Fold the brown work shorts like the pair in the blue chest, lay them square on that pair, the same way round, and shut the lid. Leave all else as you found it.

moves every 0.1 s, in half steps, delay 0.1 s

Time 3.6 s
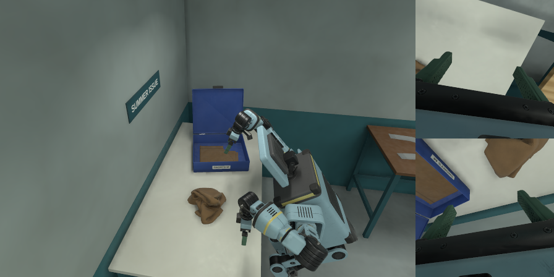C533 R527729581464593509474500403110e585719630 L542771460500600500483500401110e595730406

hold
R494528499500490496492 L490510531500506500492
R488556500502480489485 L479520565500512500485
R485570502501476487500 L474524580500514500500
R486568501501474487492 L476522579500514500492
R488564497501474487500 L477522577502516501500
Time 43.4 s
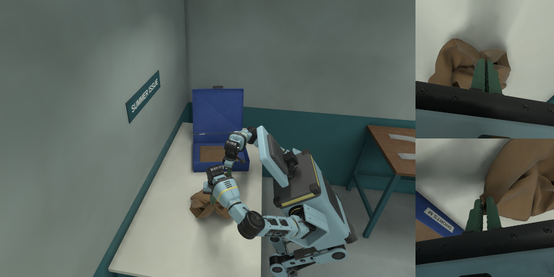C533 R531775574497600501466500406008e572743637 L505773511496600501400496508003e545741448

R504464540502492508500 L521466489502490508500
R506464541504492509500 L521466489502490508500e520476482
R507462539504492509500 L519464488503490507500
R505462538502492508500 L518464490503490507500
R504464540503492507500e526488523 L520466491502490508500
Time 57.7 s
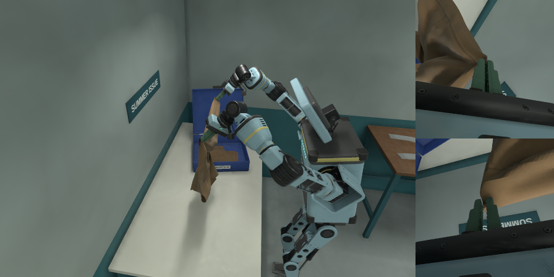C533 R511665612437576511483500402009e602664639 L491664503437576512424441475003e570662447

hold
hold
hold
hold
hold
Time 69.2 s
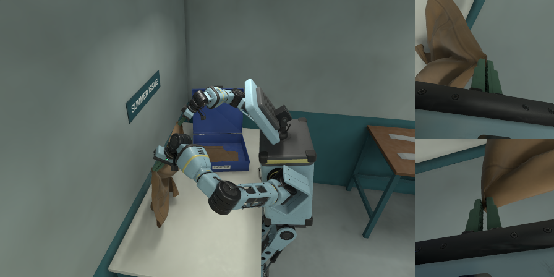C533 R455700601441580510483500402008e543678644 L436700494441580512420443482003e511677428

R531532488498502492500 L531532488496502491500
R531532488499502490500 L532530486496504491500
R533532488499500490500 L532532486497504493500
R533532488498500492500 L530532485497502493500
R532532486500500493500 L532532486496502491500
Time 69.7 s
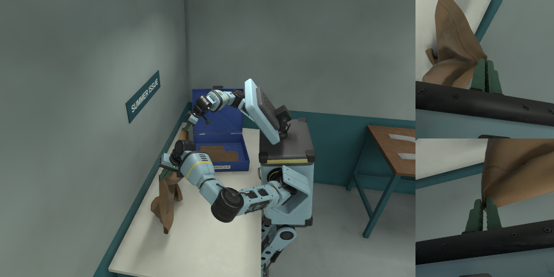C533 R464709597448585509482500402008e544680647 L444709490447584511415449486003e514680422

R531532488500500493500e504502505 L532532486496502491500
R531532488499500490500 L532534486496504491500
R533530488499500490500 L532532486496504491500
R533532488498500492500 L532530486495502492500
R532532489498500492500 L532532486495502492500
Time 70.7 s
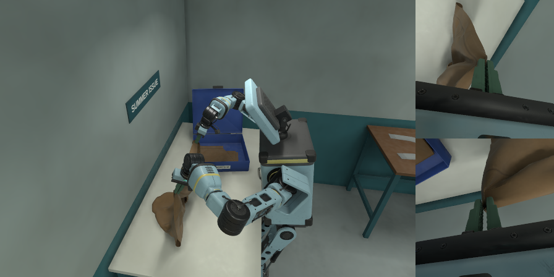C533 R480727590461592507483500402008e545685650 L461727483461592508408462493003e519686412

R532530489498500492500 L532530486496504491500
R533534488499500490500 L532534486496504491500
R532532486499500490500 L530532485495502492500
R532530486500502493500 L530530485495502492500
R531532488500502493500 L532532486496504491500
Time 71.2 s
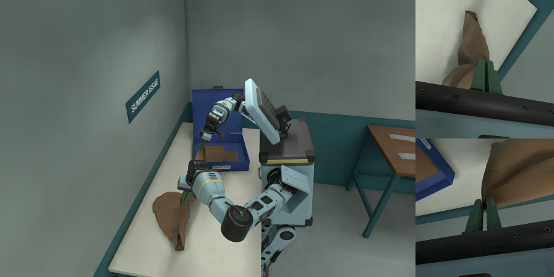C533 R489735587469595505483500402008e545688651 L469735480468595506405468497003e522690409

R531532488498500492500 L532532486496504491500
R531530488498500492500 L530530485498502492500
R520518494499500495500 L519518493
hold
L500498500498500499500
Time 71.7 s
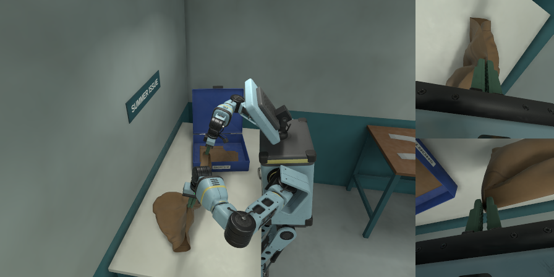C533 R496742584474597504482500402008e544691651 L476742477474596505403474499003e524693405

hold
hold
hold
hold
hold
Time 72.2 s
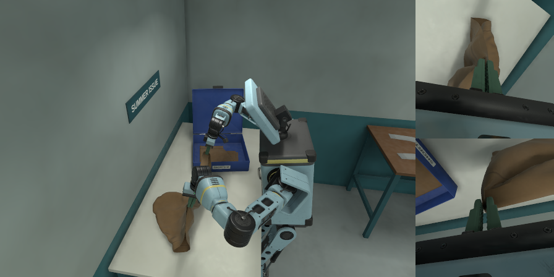C533 R496742584474597504482500402008e544691651 L476742477475597505403475500003e524693406

hold
R497500501
R496500502 L497500501 B498501500
R495500504 L493500503 B497501500
R495498504 L493500503 B496501500
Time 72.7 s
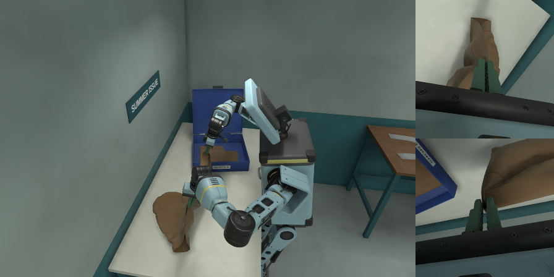C533 R495742584475597504482500402008e544691651 L476742477475597504403475499003e524693406

R492498505 L492498505 B495502500
R489500507 L490500508 B494503500
R489500507 L489500507 B493503500
R486500508e500494500 L487500506 B492503500
R484500511 L485498510e491490511 B491503500
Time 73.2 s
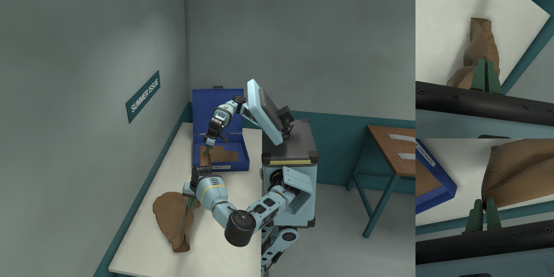C533 R495742584475597504482500402008e547692649 L476742477475597505403475499003e524692406

R483498513 L484498511 B491503500
R481496512 L481496512 B490504500
R480502514 L479502511 B489505500
R478500513 L477500512 B488505500
R477498514 L477498512 B487505500
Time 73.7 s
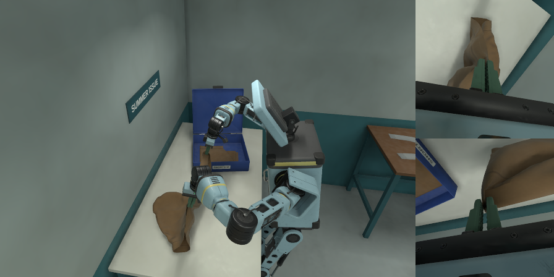C533 R495742584475597504482500402008e552691646 L476742477475597504403475500003e526691407

R476500516 L476500516 B486505500
R475500518 L476500516 B486505500
R473500517 L475500515 B486506500
R472500516 L472500516 B485506500
R472500516 L472500516 B484506500
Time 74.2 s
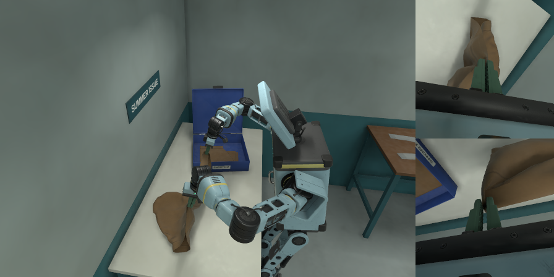C533 R495742584475597504482500402008e558692642 L476742477475597505403475499003e528691408

R472498518 L473498517 B484506500
R471498520 L472498518 B484506500
R470500519 L471500517 B484506500
R470500519 L469500516 B484506500
R471500517 L471498517 B484507499
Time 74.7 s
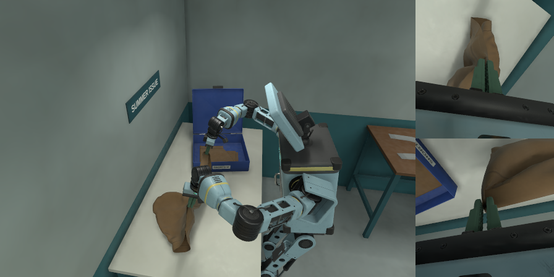C533 R495742584475597504482500402008e564693636 L476742477475597505403475499003e531691410

R472500518 L472498518 B484507499
R472500518 L471500517 B484506500
R470498519 L471500517e486494527 B484506501
R471500520 L472500518e488492528 B484506500
R473500517 L473498517 B485506500
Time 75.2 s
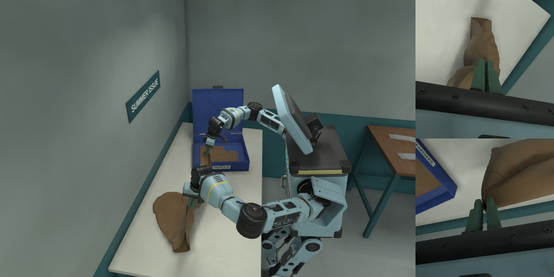C533 R495742584475597504482500402008e570694629 L476742477475597505403475499003e535690413

R475496515 L475496515 B486506500
R473502517 L475502515 B486505500
R473502517 L475502515 B486505500
R476500516 L475498515 B487505500
R477498514 L478498513 B487505500
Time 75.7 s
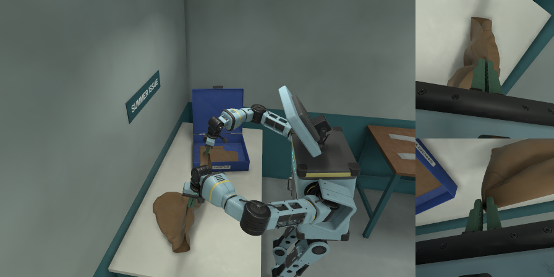C533 R495742584475597504482500402008e575695623 L476742477475597505403475499003e539690416

R478500513 L479500511 B488505500
R481500512 L479500511 B489505500
R481500512 L481500512 B490504500
R481500512 L482500510 B491503500
R484500511 L485500510 B492503500
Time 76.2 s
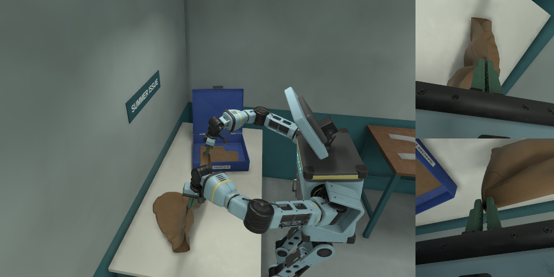C533 R495742584475597504482500402008e578695616 L476742477475597505403475499003e542691418

R488498509 L488498509 B492503500
R489500507 L490500505 B493503500
R491500506 L491498504 B494502500
R492500505 L491498504 B496502500
R494500506 L494500506 B497501500
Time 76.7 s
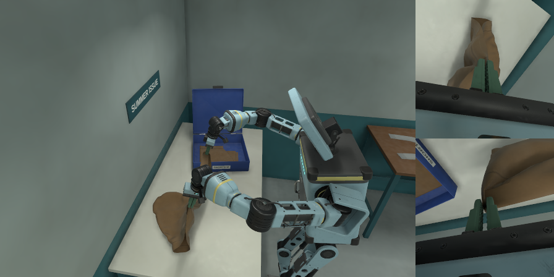C533 R496742584475597504482500402008e580696612 L476742477474597505403474499003e545691420

R495500504 L496502502 B498501499
L497500501
hold
hold
hold
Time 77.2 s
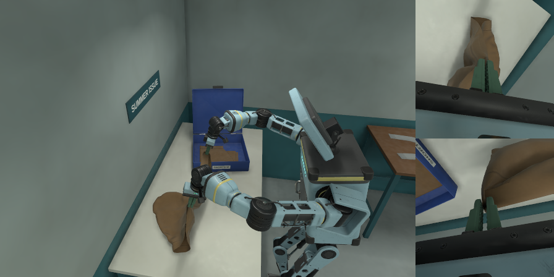C533 R496742584475597505482500402008e581696611 L476742477474597505403474500003e545692421

hold
hold
R500498500 L500498500
R500496500 L500496500
Re499504506 Le497502493
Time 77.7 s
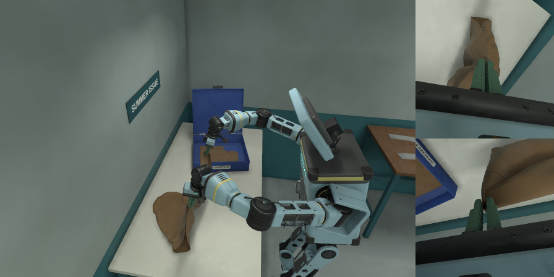C533 R496742584475597505482500402008e581696611 L476742477474597505403474500003e545692421

R500496500e495508511 L501496498e492506490
R502500501e493514515 L501500498500500500500e488512488
Re495512516 Le489510487
Re493516515 L500492500e488514488
Re491522515 Le486522489
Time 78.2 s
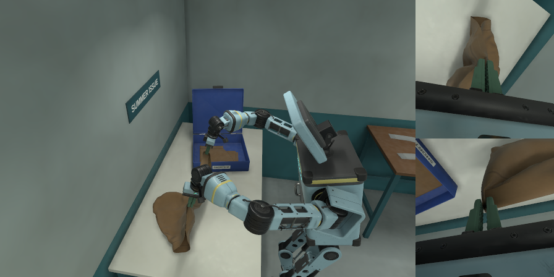C533 R496742584475597504482500402008e580698614 L476742477474596505403474500003e543694419

Re490524513 Le486522492
R500494500e491526511 Le488526493
Re490526508 Le489524495
Re490532505 L501498498e489528495
Re491528504 Le491528499
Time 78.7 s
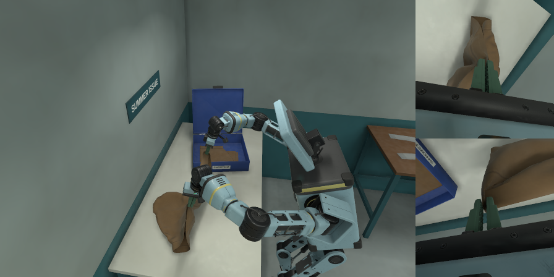C533 R496742584475597504482500402008e577705617 L476742477474597505403474500003e540701417

R499496502e492526502 Le495526501
Re491530499 L500502500e492530505
Re490530497 L500498500e494530506
Re491528495 Le494530506
R500500500e491526495 Le496526507
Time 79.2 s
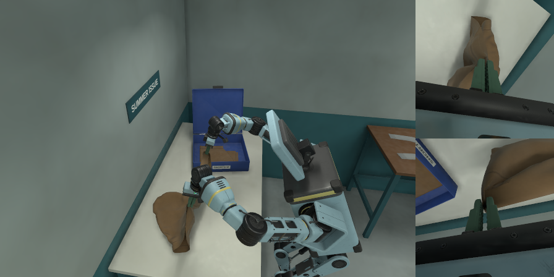C533 R496742584475597504482500402008e574713617 L476742477474596505403474500003e537709417

Re494522494 L500500500e497524510
Re494522494 Le498522508
Re494520494 Le498520508
R500500500e494516494 Le499516506
Re496514495 L501502498e499514506
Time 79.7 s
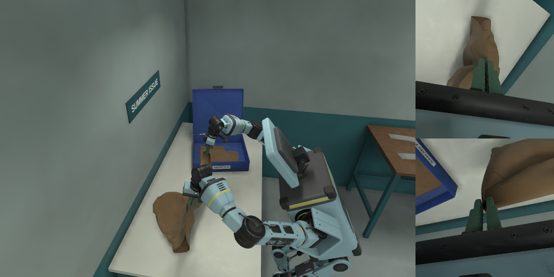C533 R496742584475597504482500402008e572720615 L476742477474596505403474500003e537715419

Re496510495 Le499512506
R500502500 L500502500
Re499506497 L500502500e500506504
hold
hold
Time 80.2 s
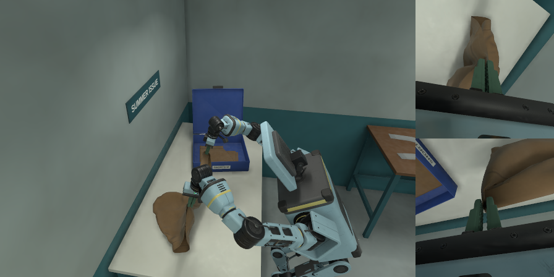C533 R496742584475597504482500402008e572722614 L476742477474596505403474500003e536718420

L500498500500498500500
hold
hold
hold
hold
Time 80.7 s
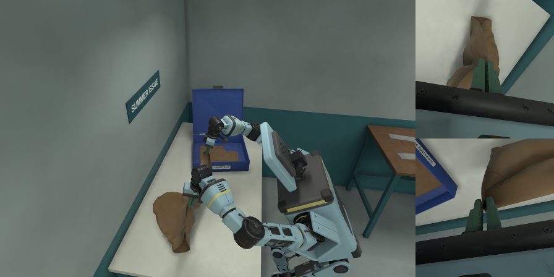C533 R496742584475597505482500402008e572722614 L476742477474596505403474499003e536718421

hold
hold
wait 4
R514512497499500497500 L512512496499500497500
R527526493499500495500 L524524491
R534532490499500495500 L530530490499502495500
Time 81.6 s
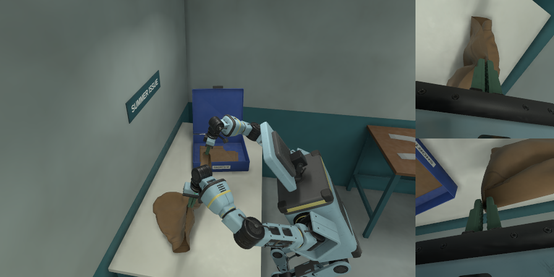C533 R497743584475597504482500402008e572723615 L477743477475597505403475499003e536718420

R535530489499500495500 L530530490
R534530490500500493500 L531532491499500495500
R533530492500500493500 L531530491499500495500
R534530490499500495500 L530530490499500495500
R534530490499500495500 L529530492499500495500
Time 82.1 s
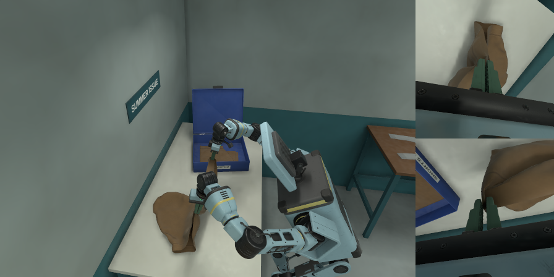C533 R505751582480598504482500402008e575727621 L485751475479598504402478500003e537722412

R534530490500500493500 L529530492499500495500
R533530492500500493500 L530530490499500495500
R534530490499500495500 L530530490499500495500
R534530490499500495500 L531528491499500495500
R534528490500500493500 L530528493499500495500
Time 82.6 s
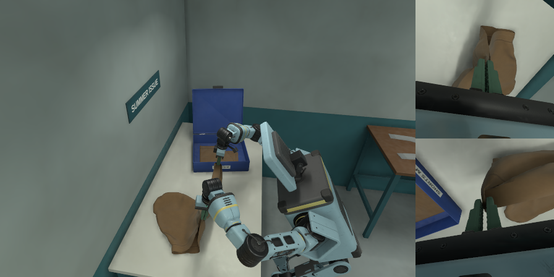C533 R514760579485599503482500402008e578731625 L493759472483598503401483500003e539726406

R533530492500500493500 L529530492499500495500
R533530492499500495500 L530530490499500495500
R534530490499500495500 L530530490499500495500
R534528490500500493500 L530530490499500495500
R534530490500500493500 L530530490499500495500
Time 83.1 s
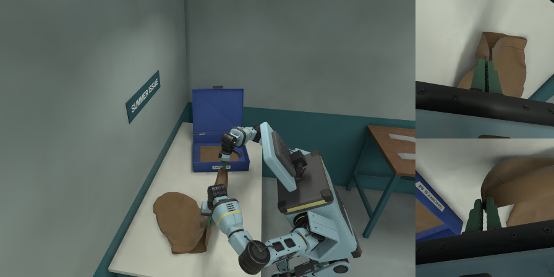C533 R523768576490600502482500402008e581735628 L501767470487599502401487500003e540730401

R534530490499500495500 L529530492499500495500
R533530492499500495500e513508513 L529528492499500495500
R533530492498500492500e509504508 L531530491499502495500
R534530490 L530530490500502496500
R534530490499500495500 L530532490499500495500
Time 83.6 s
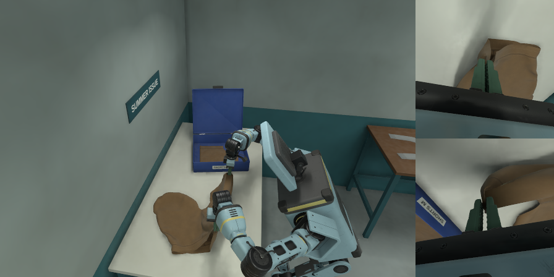C533 R532776574496600501482500402008e583738631 L509775468492600501400492501003e542733397

R534528490499500495500 L530528490499500495500
R534528490498500492500 L529528492499502495500
R534528490499502490500 L529528492500502493500
R533528492499502490500 L529530492500502493500
R536528491498502492500 L529530492498504492500
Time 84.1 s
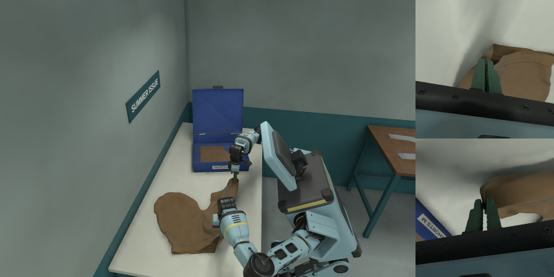C533 R541784571503600499482500402008e585741633 L516783465497600501400496502003e544737393

R536528491498502492500 L529528492497504493500
R536528491498502492500 L529528492499504495500e507508488
R534528490499502490500 L529528492500504493500e508508486
R534528490499502490500 L529528492500504493500e507510488
R536530491499504490500 L530528490498504492500e505512491
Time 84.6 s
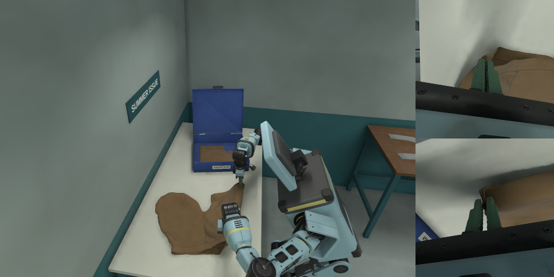C533 R551791569510599497480500402008e587745635 L524791463502600500400502505003e545740390

R536528491498504492500 L527528491497504493500e504508493
R536526491498502492500 L529528492499504495500e504510493
R536528491498502492500 L529528492500502493500
R534528490498502492500 L530530490500502493500
R534528490498502492500e505508503 L529528492497504493500
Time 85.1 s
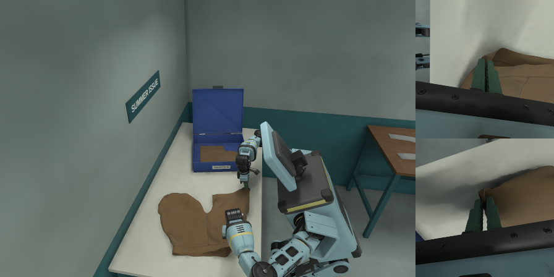C533 R560799566518598496477500403008e588749636 L532799461508600499401509508003e547743387

R536528491499502490500 L529528492497504493500
R535526493499502490500 L529528492500504493500
R532524494498502492500 L526526492
R529522494499502495500 L525522494499502497500
R526522495499502495500 L525520494498500496500
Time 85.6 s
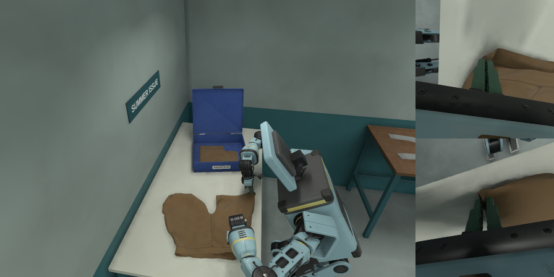C533 R569806564526596493475500403008e589753637 L539807459514599498402514511003e548747385

R526520495499502495500 L524520496
R526520495499504495500 L524522496499500497500
R528520496499504495500 L524522496
R528520496500502493500 L525522494499500497500
R526520495499502495500 L522520495499500497500
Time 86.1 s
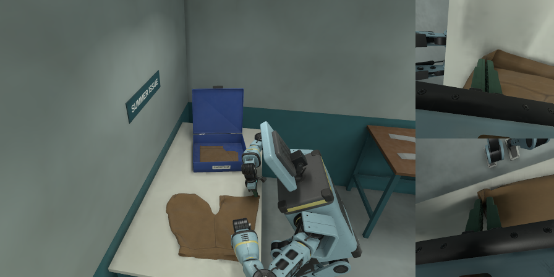C533 R576812562530595491473500404008e592756638 L545812458516599497402516511003e549750384

R516512496 L514512497
hold
hold
hold
hold
R502504501501500498517 L500504500500500500522
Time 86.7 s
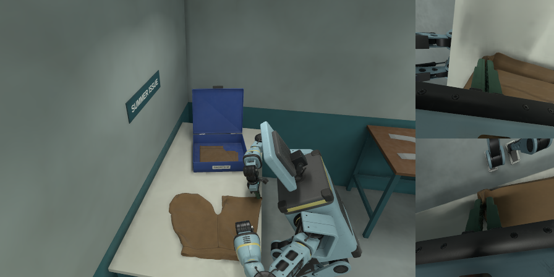C533 R580815562532594490472500404008e592758638 L548815457517599497402517511003e550751383

R502508501501500498532 L500506500500500500537
R500504500 L500502500
R498492499500500500515 L500492500500500500517
R500478500 L500478500
R500466500e499478502 L498468499
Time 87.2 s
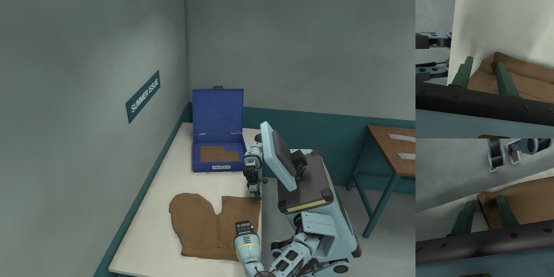C533 R580814562533594491472500404041e592758638 L549814457517599497402517511041e550751383

R499462502e501476503 L500462500
R500462500500500500503e501478503 L500460500498500499503
R500462500 L500460500
R498464499 L500464500
R500478500 L500478500
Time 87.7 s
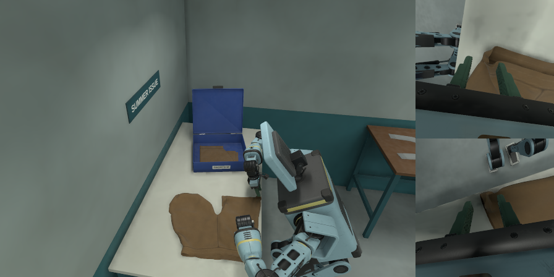C533 R580804562533594491472500404044e592753638 L548804457517598496402517511044e550747383

R500492500
hold
hold
R467494501503512502500 L478492501502500501500e500490500
R436486501505524503500 L458484500502500504500
R421482503506530506500 L447482498
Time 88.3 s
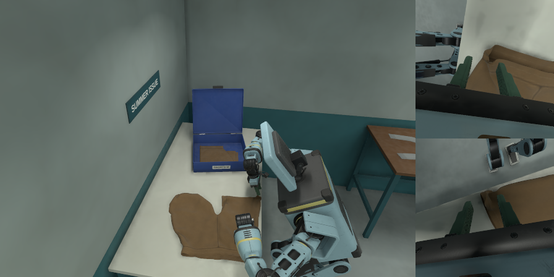C533 R577802562532594490469501405044e591751638 L547802457517599497402517511044e550745383

R422484504508532507500 L450484498500500504500
R422482504508532507500e477480484 L452482499500498504500
R423482503509532505500 L452482499501498505500
R423482503509530505500 L449482499
R423484503508530507500 L449482499501500505500
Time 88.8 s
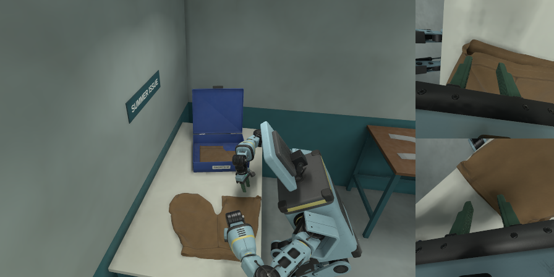C533 R557797563524596488443505418044e585747634 L533797457513599498401513510044e549743385

R424484505508532507500 L449482499
R424484505508532507500 L450482498500500504500
R422482504508530507500e474480477 L450482498501498505500
R422482504508530507500 L449482499501498505500e492486514
R422482504509530505500 L452482499500500504500
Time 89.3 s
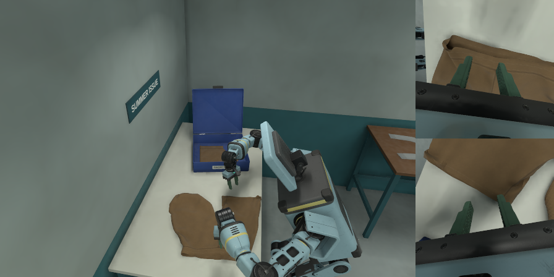C533 R536792564516598489422506438044e578744628 L520792456509600499401510510044e547742387

R424482505509530505500 L451482500500500504500
R424482505508532507500 L449484499501498505500
R424484505508532507500 L450482498501498505500
R422484504508530507500 L452482499
R424484505508530507500 L452482499500500504500
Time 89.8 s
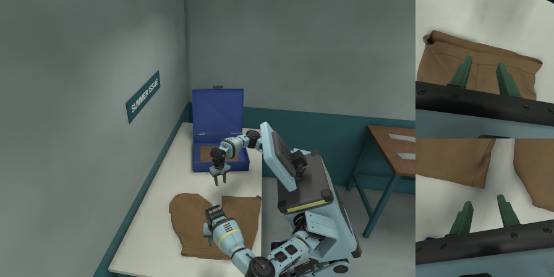C533 R515787565508599492407505464044e570741619 L506787456505600500401505509044e544740391

R424482505508530507500 L449482499501498505500
R424482505508530507500e467480447 L449482499501498505500
R422482504509532505500 L450482498501500505500
R429484506508530507500 L454484498500500504500
R456490504504518505500 L472490499
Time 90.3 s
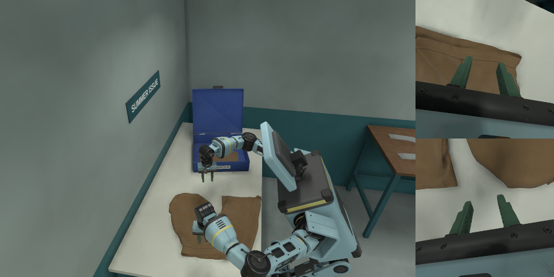C533 R495782567502600498400502492044e561736605 L493782456501600501400501508044e541738397

L490496501
hold
hold
B501500500
B509503500
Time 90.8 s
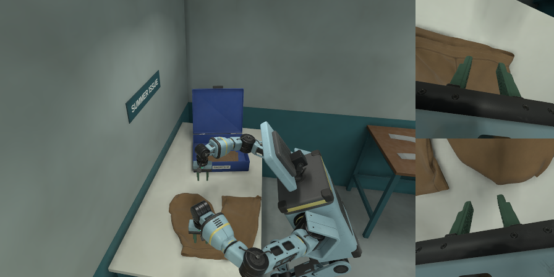C533 R490781567500600500400500500044e559736601 L489781456501600500400501508044e540737399

B523508501
B538513501
B547516501
B550517501
R500500500 B545515501
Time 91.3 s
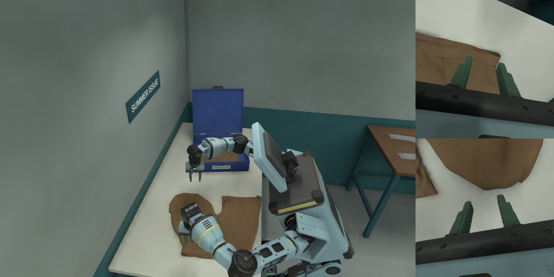C533 R475781565500600499400500500044e544736598 L475781453500600500400500508044e525737396

B534511501
B518506500
hold
hold
hold
